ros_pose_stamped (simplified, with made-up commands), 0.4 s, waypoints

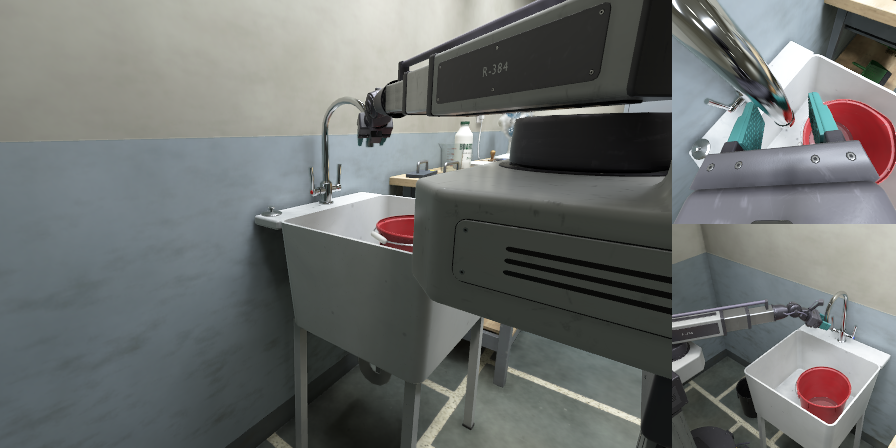R 647 -445 539, 62 -61 -50, -70 -71 1, 56. Base. Camera 4 448 560, 64 -72 -26, -75 -66 -1
pose: {position: {x: 0.6472, y: -0.4453, z: 0.5392}, orientation: {x: 0.803, y: -0.327, z: 0.461, w: 0.191}}
gripper: {position: 0.0560}
base: {forward: 0.0000, left: 0.0000, turn_left: 0.000}

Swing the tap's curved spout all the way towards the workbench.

pose: {position: {x: 0.6495, y: -0.4465, z: 0.5393}, orientation: {x: 0.802, y: -0.329, z: 0.463, w: 0.188}}
gripper: {position: 0.0160}
